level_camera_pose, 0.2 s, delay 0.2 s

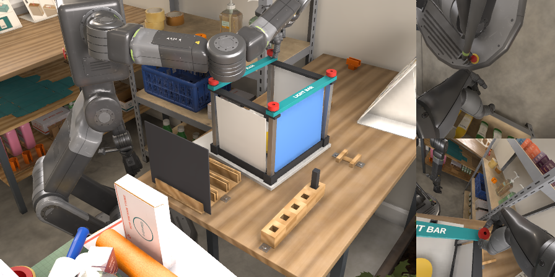R 178 559 1315, 1 100 0, -36 1 93, 12, tips 14 27 124, 15 65 125, 7 43 69, -10 40 61, -21 39 55. L -419 1241 1624, -10 68 73, -30 -72 63, 27, tips 15 -17 124, 15 -76 126, 7 -44 74, -10 -40 66, -21 -39 59. Base. Camera 1629, -3 56 83, 100 5 0
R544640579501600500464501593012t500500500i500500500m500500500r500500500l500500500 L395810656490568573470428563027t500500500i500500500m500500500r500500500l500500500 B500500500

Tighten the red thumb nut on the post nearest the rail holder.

R544640579501600500532500595000t502509499i501490498m500500495r500500497l500501497 Li500501500r500500499
